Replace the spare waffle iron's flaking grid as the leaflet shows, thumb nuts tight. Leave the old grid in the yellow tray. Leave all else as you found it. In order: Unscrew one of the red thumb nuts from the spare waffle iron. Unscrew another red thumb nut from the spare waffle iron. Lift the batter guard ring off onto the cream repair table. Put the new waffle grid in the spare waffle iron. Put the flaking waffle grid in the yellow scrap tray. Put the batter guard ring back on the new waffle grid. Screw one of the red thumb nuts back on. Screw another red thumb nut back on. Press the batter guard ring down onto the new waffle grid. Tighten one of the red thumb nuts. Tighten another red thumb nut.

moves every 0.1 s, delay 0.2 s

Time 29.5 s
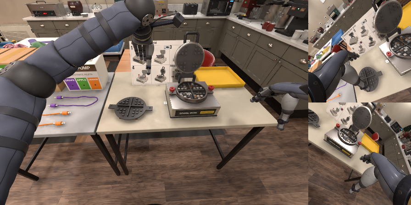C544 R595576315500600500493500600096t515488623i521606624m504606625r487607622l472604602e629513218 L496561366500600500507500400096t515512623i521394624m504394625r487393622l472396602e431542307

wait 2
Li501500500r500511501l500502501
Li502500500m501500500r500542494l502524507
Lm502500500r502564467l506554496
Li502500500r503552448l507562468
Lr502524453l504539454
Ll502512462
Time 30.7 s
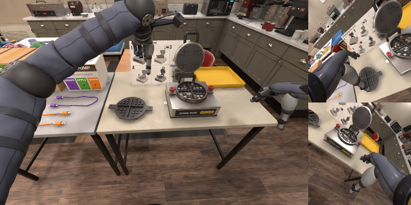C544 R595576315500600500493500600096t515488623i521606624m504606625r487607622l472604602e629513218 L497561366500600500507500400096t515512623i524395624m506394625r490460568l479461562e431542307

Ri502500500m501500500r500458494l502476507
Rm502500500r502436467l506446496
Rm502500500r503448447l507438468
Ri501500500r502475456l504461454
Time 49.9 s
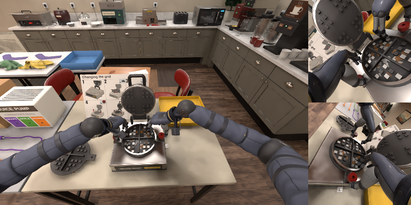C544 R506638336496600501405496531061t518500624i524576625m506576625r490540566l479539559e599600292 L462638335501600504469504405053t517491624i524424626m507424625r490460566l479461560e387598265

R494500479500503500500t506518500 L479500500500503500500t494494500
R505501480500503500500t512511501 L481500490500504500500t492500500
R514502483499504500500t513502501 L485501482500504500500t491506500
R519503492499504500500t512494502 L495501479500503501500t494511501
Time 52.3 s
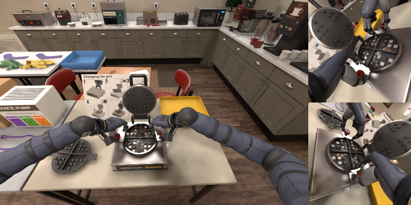C543 R508637334496600501418496558037t527525624i524576625m506576625r490540566l479539559e603604288 L462637331503600504442505418050t513488625i524424626m507424625r490460566l479461560e383593263

R493503512501502499500 L497501523500503500500t498490499
R497504496500502500500t479495497e498501500 L489501515500503501500t493491499
R499500483501502500500t507497502 L481500503500504501500t490494499
R503498480501502499500t516497503 L479499490501504500500t495499500
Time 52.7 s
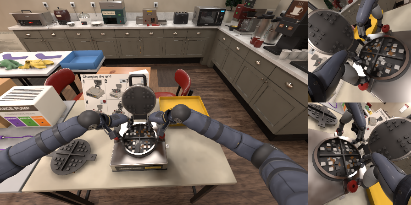C544 R503637338497600502422496562041t501521622i524576625m506576625r490540566l479539559e596605289 L465637337503600503439505421046t523484625i524424626m507424625r490460566l479461560e385593266

R509500482499502500500t522494504 L482500484501503500500t496504500
R514502487499503500500t523487505 L493501481500503500500t498508501
R519504494499504499500t517480505i500498500m500498500 L503500480500503500500t501507501i500502500m500502500
R521504495t512474505 L504498482t503504501
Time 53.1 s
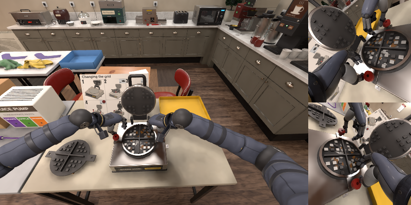C544 R505636333496600504424495565026t504535620i524576625m506576625r490540566l479539559e600605286 L458637335503600504435504424036t512475623i524424626m507424625r490460566l479461560e381590261

R521504492499502499500t504468505 L499498486500501500500t505502501
R517504494t495470503 L497498492t504500501
R507501498t492491500 L497499497t502499500
R500500499t491507500
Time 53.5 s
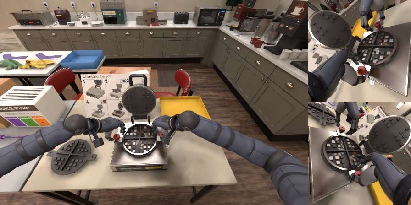C544 R512637331497600503427496568042t526518625i524575625m506574625r490540566l479539559e605604284 L457637329503600504433505426042t513482624i524426626m507425625r490460566l479461560e378588258

Rt493512500
Rt496510499 L499500500
R500500500
Rt499500500i500502500m500502500 Lt500502500i500498500m500498500
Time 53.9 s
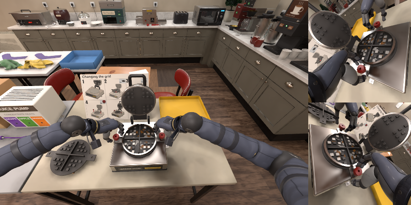C544 R513637330497600503427496568046t517514625i524575625m506574625r490540566l479539559e606604282 L456637327503600504432505426041t515481624i524426626m507426625r490460566l479461560e377587256

R499500501 L501500501
R497500503t500499500 L502501502
R494501505500500501500 L504501505
R492501506 L507501507
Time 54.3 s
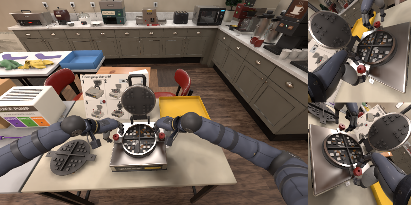C544 R513637330497600503427496568043t515517625i524576625m506576625r490540566l479539559e605604283 L456637328503600504433505426043t515482624i524425626m507424625r490460566l479461560e377587256

R496501510 L510501504
R502500514 L513501499
R501500516t499506500 L516500501t502497500
R495501517t497510500 L516501507t503494500
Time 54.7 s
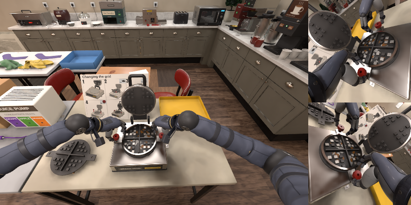C544 R510637333496600502427496568049t516512624i524576625m506576625r490540566l479539559e603605285 L458637330503600503433504426047t513486624i524424626m507424625r490460566l479461560e379589259

R487501514t499512500 L513500514t502492500
R481501509t501514499 L508500519t500490500
R480500500t505513499 L498501519t498493499
R482499491t507509499 L489501513
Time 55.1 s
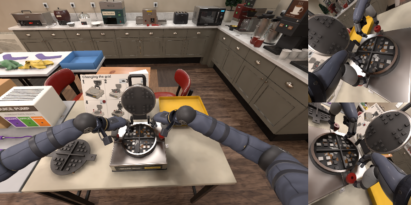C544 R508637339497600503427496568050t510512624i524576625m506576625r490540566l479539559e599604288 L465637332503600503433504426047t518485625i524424626m507424625r490460566l479461560e383592264

R490499484t507503500 L484499505500500500500t498499500
R501499481t502496501 L482499497t498503500
R509500483t499494501 L484500491t499505501
R514501488t498493501 L490500486t500506500
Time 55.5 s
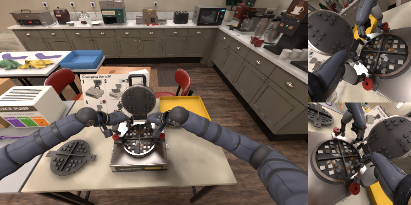C544 R502637336496600503427495568037t516524623i524576625m506576625r490540566l479539559e595606289 L462637338503600503433504426037t516476624i524424626m507424625r490460566l479461560e384592266

R517501495t497490501 L497500485t501505501
R518501503t496492501i500498500m500498500 L504500485t502502500i500502499m500501500
R517500503t494493500 L503499487t503495500
R516500498t492497500 L496499489t503487498i499505499m500504499r500499498l500499498
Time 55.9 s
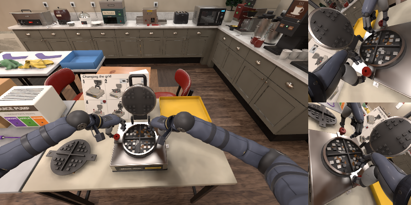C544 R507637331496600503427495568039t519522624i524576625m506576625r490540566l479539559e601606285 L457637333503600503433504426044t512482624i524424626m507424625r490460566l479461560e380589260

R510500496t496501500i500495500m500495500 L494500493t502482497i499507499m499507498r500500497l501500497
R503501496i500495500 L496501496t502479495i499510499m499510498l501500497
R500501498i500495500m500495500 L498501498t501483495i499509498r500500497l501499497
Ri500495500m500495500 L499501500t501484496i499509499m500507499r500500497l501499497
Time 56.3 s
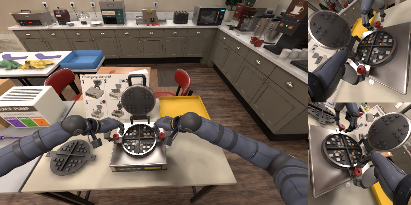C544 R512637330496600503427495568043t514516625i524574625m506573625r490540566l479539559e605604282 L456637328503600503433504426030t516473623i523429624m506427624r490460564l479461558e377588256

Ri500495500m500495500 Li499510498m500508498
Ri500495500m500495500 Li499510498m500509498r500499497l500500498
Ri500495500m501500500 Lt501483495i499511498m500509498l500500498
Rt501506499i499498499m500498499 Lt501482494r500499497l500500498
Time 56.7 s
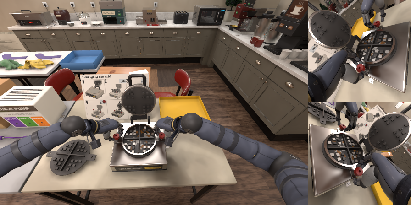C544 R513637330496600503427495568035t514517625i524567625m506567625r490540566l479539559e606605282 L455637327503600503433504426022t516469623i523432625m506431624r490460561l479460555e377588256

R500500500500486500500t501513498i499495499m500495498r500500498l500500499 L501501500500487500500e505512496
R500500500500467499500t502521495i498492497m500491496r500500497l501500497 L501502499500468500500t501481494i499511497m500509497r500499498l500499498e515532492
R501500500500457500500t502521495i499490497m500490496e507473518 L500502499500457500500
R502499500500455501500r500500497 L500501500500454500500
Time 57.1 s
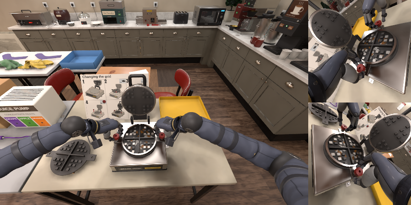C544 R513638330496600503421495561028t515522624i524564625m506566625r490540566l478539559e606603283 L456637328503600503438504421022t516469623i524433625m506432624r490459558l479460553e378590255

R501497501500462501500t501518495i499489497m499488496r500500497l501500498 L500499501500460501500r500499499l500499499
R500494501500479501500t500517495l500500498 L500496501500478501500
R500492500t500518495i498489497r500500497l500500498 L500493500
R500490500t500519494r500500497l500500498 L499490500
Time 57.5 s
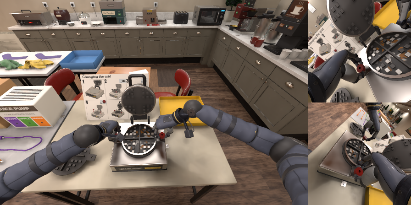C544 R513637330496600500400496504021t516528623i524562625m506564624r490540562l479539556e606594290 L456637327501600504497504400021t516469624i524434625m506433624r490458557l478459551e388605256

R501490500 L500490500
R501491500r500501498l500501498 L500491500
R500492497499502500500 L501492498500503500500
R498496489499509499500 L502495492500510500500
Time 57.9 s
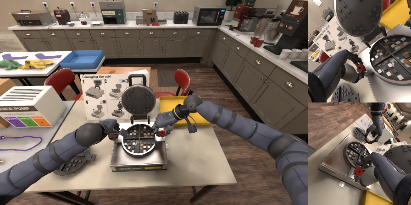C544 R513633330495600500400495498020t516527624i523561625m505563625r491540559l479539553e606593292 L456633328500600504502504400021t515469624i524434625m506433624r490458556l478458551e389605258

R497499479500517499500r499501499l500501499 L503498486500518500500
R496500469500524500500 L503500479500526500500
R495501464500528500500 L504500475500531500500
R495503464500530500500r500501499l500501499 L505500474500533499500
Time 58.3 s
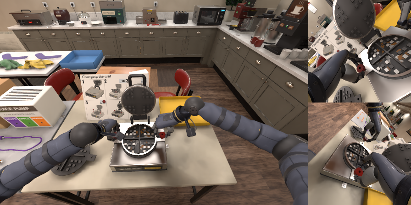C544 R512631325496600500401496512020t516527624i523561625m505563625r490541558l479540552e609593289 L456631324500600504487504401021t515469624i524434625m506433624r490458556l478458551e386602256

R495508472500526500500 L505501475499534499500
R497520484500514501500 L504502477499534500500t503480493i498510497r499499500
R499526494 L504508481500529499500
R500521499 L503520487500517499500
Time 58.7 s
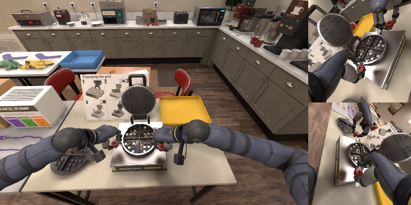C544 R510633311496600502414496551020t516527624i523561625m505563625r490542556l478542551e611599282 L459631313502600503441504419021t515469624i524434625m506433624r490458556l478458551e376591249

R500512500 L501527492499507500500
L501522497
R500501500t499512497i499494498m500494498r500501500 L500513499t501488496i499506498m500505498
Rt500502500i500499500m500499500r500501500 L500505500t500498500i500501500m500501500
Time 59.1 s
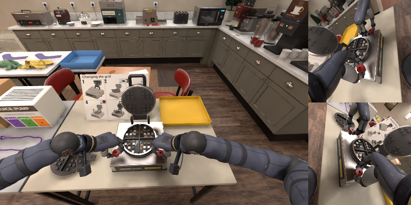C544 R510642309496600502416495554020t516527624i523561625m505563625r490542556l478542551e611603278 L460639307503600502421504439021t516469624i524434625m506433624r489457556l478458550e374589245

Rt500499500i500501500m500501500r500499500 L499502500500500500500t500501500i500499500m500499500
Rt500498500i500503500m500502500r500499500 Lt500502500i500497500m500497500
Rt500497500i500504500m500504500 Lt500503500i500496500m500496500
Rt500495500i500508500m500507500r500500501l500499501 Lt500503500i500496500m500496500
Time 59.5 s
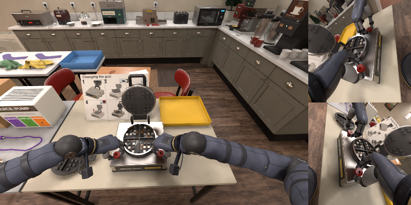C544 R510642309496600502416495554023t516525624i524562625m505564625r490542556l478542551e611603278 L460642307503600503420504440024t516471624i524433625m506432624r489457556l478458550e374590245

Rt500495500i500508500r500498503 Lt500504500i500498500m500498500r500501501l500500501
Rt500499500r500499506l501498505 L501500500t499504500r500502503l500502504
R500500500m501503500l501499503 Lm500500501l500501503
Rr500500503l501499506 L500500500r500502503
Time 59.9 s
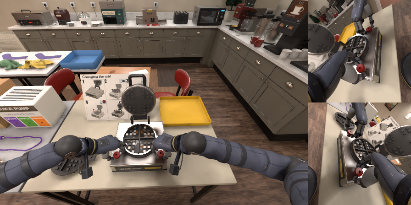C544 R510642309496600502416495554034t516521624i524570625m505570625r490541557l478541552e611603278 L460642307503600502420504440031t516474624i524428625m506428624r489457556l478458551e374590245

R500497500m501503500r500500502 L500497500r500500502l501500502
R500488500m501503501r500500502l500499504 L500488500
R500481500r500500502l500500502 L500481500t500501500r500500502
R500479500m500499500r500500502l500500501 L500479500i500499500r500500502l500500502
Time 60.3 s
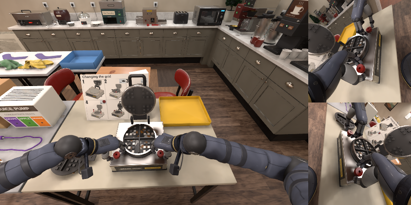C544 R510642309496600502416495554036t516521624i524572625m506572625r490540563l479540557e611603278 L460642307503600502420504440034t516477624i524428625m506428625r490460560l478459554e374590245

R500483500r500500502 L500483500r500500503
R500491499 L500491500
R500498500 Lr500500502l500500502
Lr500500502
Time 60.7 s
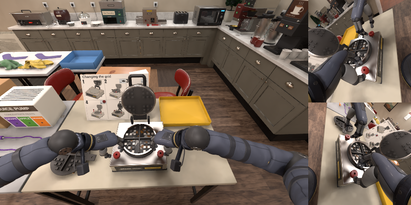C544 R510634309496600502416495554036t516522624i524572625m507573625r490540565l479539559e611601281 L460634307503600502421504439035t515478624i524428625m506428625r490459563l478460556e373587246

hold
Lt500501501i500499501
Lt500507502i499492502m500506497l501500500
Lt499518502i496481502m499519483
Lt500527500i494473499m500527464l501501501
Lt500527497i493476496m501521456r500501501
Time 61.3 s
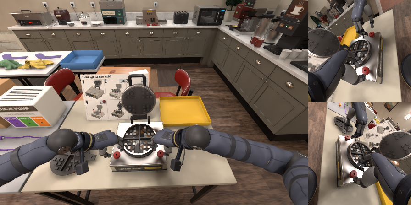C544 R510633309496600502416495554036t516522624i524572625m507572625r490540566l479539559e611601281 L460633307503600502420504440038t515480625i524425626m506429625r490459565l478460558e373587246

Lm501509468
Li497494498m501502487
Lm500500495
hold
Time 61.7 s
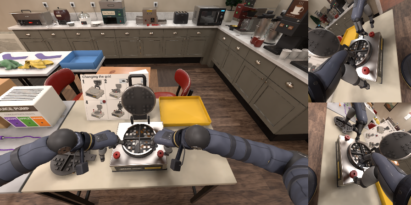C544 R510633309496600502416495554036t516522624i524572625m507572625r490540566l479539559e611601281 L460633307503600502420504439068t515509624i517397624m506457579r490460566l479461559e373587246

hold
Rt499498501i500502501m500499500
Rt499491502i498511502m499490494
Rt499479501i495523501m498475476
Rt500472499i495527499m499473462
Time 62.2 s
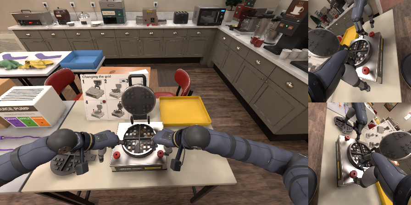C544 R510633309496600502416495554036t515521624i524573625m507572625r490540566l479539559e611601281 L460633307503600502420504440072t515512623i515395624m506457575r490460566l479461559e373587246

Rt501475497i495522496m499484462
Rm500494476
Rt500494498i496505498m501498490
Rm501499494
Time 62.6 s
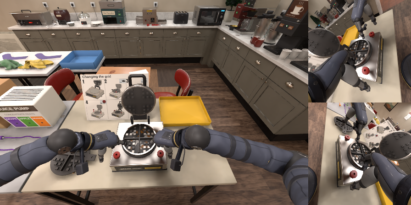C544 R510633309496600502416495554064t515494625i519601626m505544588r490540566l479539559e611601281 L460633307503600502420504440072t515512623i515395624m506457574r490460566l479461559e373587246

Rm501501495
hold
R500500501500499499500t500511502i500489502 Lt500490502i500510502
R499499505500496499500t500518502i500482502 L501499504500502501500t500483502i500517502
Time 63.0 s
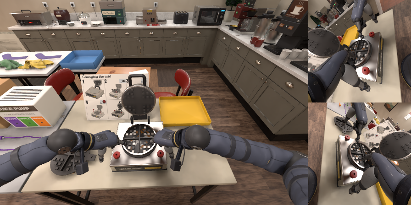C544 R510633309496600502416495554071t515488623i515606623m506543576r490540566l479539559e611601281 L460633307503600502420504440072t515512623i515395624m506457574r490460566l479461559e373587246

R498498510500491498500i500484501 L502498508500505501500t500484501i500516501
R497498516500486497500t500512500i500488500 L503498511499508502500t500489500i500511500
R495498521499482497500t500511500i500489500 L504498514498510503500t500491500i500511500
R494499523499480496500t500513500i500488500 L505499517498512504500t500487500i500512500
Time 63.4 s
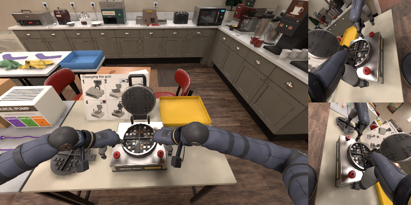C544 R510633311498600502412497548049t515503625i515590625m506544574r490540566l479539559e610599283 L460633309502600502418503442049t515497625i515410626m506457574r490460566l479461559e374588248

R495500524499479496500t500512500i500488500 L505501519498513504500t500488500i500511500
R495502523499478496500t500510500i500488500 L505502520499514504500t500490500i500512500
R495503523500478496500t500508500i500488500 L505503518499514504500t500491500i500512500
R495504522500480496500t500509500i500495500 L504504515498512503500t500491500i500508500
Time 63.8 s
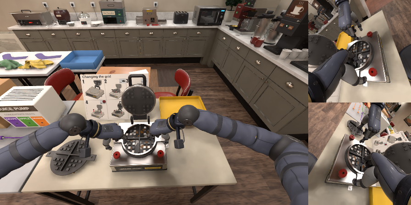C544 R508632321503600501402503520028t515517625i515576625m506544574r490540566l479539559e604594292 L462633316497600499409497458030t515484625i515423626m506457574r490460566l479461559e379590258

R496505519499482497500t500506500i500494500 L503504513499509503500t500490500i500506500
R497504513500486498500t500505500i500497500 L502503509499507502500t500497499i500505499r500500499
R498502508500491498500t500502499i500496499 L502502506499505501500t500490497i501514496m500500498r500499498l500500498
R499501504500496499500t501511497i502489497m500500498r500500498l500500499 L501501503500502501500t500496499i500505499m500499500r500500499l501500500
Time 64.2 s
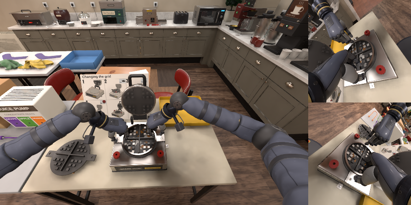C544 R506634330509600501401509489014t515527625i515566626m506544574r490540566l479539559e595591300 L463634323491600498403491475014t515474625i516434626m506457574r490460566l479461559e386592267

R500501502t500502500i500499500m500499500r499500500l501500500 Lt501489497i501509497m500500498r500500498l500500499
Ri500502501r500500501 Lt500502501i499493502m500500501r500500501l500500501
R500500500500500499500m500500501r500500501l500500501
L500500500t499506502
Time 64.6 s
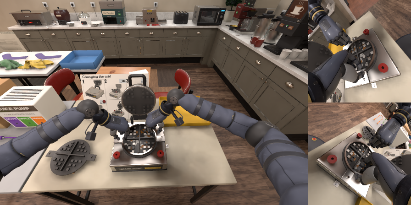C544 R505635333510599502402510480002t516534623i516558624m506544573r490540565l479539559e592591302 L464635324490599498403490480001t515466623i516443624m506456573r490460565l479461559e387592270

Ri499501500
R500501500 L500502500
R500507500501500501500 L500508500
R500514500 L500513500500501500500
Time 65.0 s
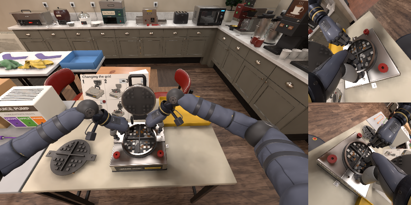C544 R505635333511599502403511480008t515531625i516563625m507544574r490540566l478539560e591590302 L464635325490599498403490480008t515469624i516438625m506457574r490460566l478461559e387592270

R500515500 L500514500
R500512500t500506500i501495500 L499512500t500494500i500504500
R500507500 L499508500
R500504500t500506500i501495500 L500504500i500505500
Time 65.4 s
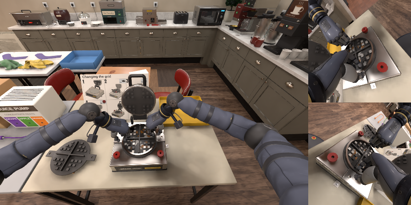C544 R505640333510599503403511480008t515530625i515563625m507544574r490540566l478539560e591593301 L464640325490599498402490481008t515470624i515437625m506457574r490460566l478461559e388594269

Rt500507499i500495500 Lt500495500i500505500
Rt500507499i500495500 Lt500494500i500505500
Rt500508499i500495500 Li501505500
Ri500500499 Lt500492499i500501500
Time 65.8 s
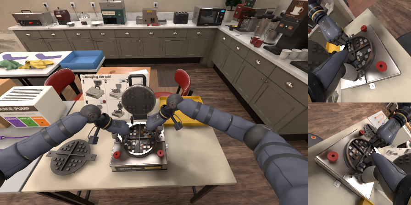C544 R505642334510599503402511480001t515534625i516558626m507544574r490540566l478539560e591593301 L463642325490599498402490480002t514466625i516442626m506457574r490460566l478461559e388595269

R500503500t500505498i501494498 Lt501491497i501507497
Rt502513495i503485495m500500498r500500498l501500498 Lt502484494i503515494m500500497r500500497l501500498
Rt502521491i504477491m500500497r500500497 Lt503478490i504523490
Rt503522490i504476489m500500497l501500497 Li504522490m500500497r500500497l501500497
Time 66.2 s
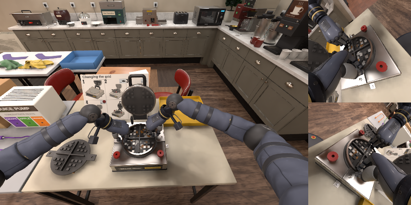C544 R505641334510599503402511480000t515538625i516556626m507544574r490540566l478539560e591593301 L464642325490599498402490480000t514461625i516444626m506457574r490460566l478461559e388595269

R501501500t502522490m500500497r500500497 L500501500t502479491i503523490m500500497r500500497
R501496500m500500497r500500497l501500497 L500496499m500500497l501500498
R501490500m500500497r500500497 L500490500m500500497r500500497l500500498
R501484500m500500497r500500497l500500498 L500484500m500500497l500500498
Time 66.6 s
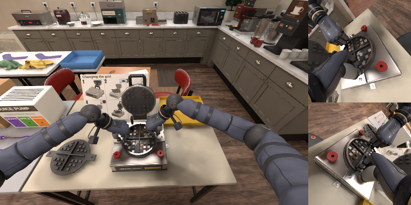C544 R505642333510599503402510480000t515540624i517553626m507544571r490540563l479539557e591593301 L464642325490599498402490480000t515459624i517446625m506457571r490460562l479461556e388595269

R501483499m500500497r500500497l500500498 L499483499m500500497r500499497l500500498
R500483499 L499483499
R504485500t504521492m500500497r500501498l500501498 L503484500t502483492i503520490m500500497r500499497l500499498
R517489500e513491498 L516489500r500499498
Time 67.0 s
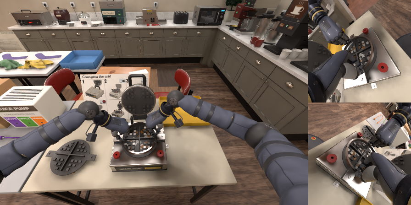C544 R505636333510599503402510480000t515541624i517554626m507544567r490540559l479539554e592591301 L464636325490599498402490480000t515455623i518449625m506456567r490460560l479460554e387593270

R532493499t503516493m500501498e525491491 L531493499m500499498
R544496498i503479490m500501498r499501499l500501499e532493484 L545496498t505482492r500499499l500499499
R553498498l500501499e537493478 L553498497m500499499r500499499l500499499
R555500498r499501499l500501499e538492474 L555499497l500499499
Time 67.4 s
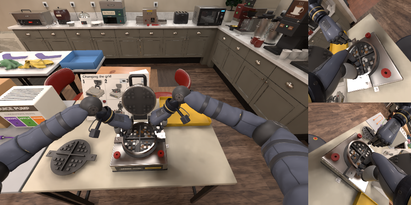C544 R512631333510599503402511481000t513546622i518552625m507544564r491541558l479540552e598588300 L471631324490599498402490481000t512455622i517448625m506456564r490459557l478460552e391593274

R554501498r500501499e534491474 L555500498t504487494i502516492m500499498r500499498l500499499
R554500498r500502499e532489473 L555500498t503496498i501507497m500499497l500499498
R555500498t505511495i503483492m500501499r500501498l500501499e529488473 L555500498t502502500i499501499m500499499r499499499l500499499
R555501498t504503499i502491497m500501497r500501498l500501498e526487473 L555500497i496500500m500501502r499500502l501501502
